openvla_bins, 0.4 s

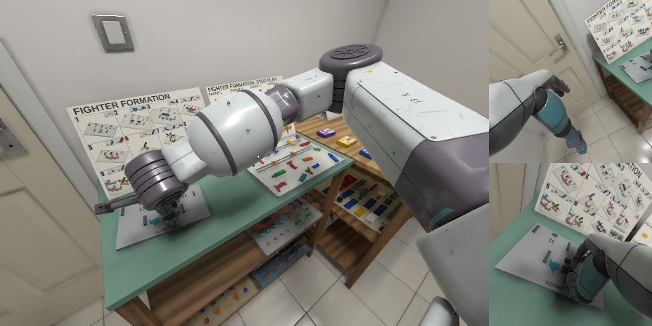R -211 153 537, 1 82 57, -34 -54 77, 2, tips 24 42 133, 27 73 135, 9 56 79. L -489 152 139, 0 81 58, 55 49 -68, 119, tips 22 14 152, 30 -130 154, 6 -130 154. Base. Head -34 36. Camera 448, 0 -81 -58

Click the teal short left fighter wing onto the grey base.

132 123 127 130 111 118 8 128 128 128 128 129 128 128 127 134 128 128 128 128 128 128 255 128 128 128 128 128 128 128 128 128 128 128 128 128 128
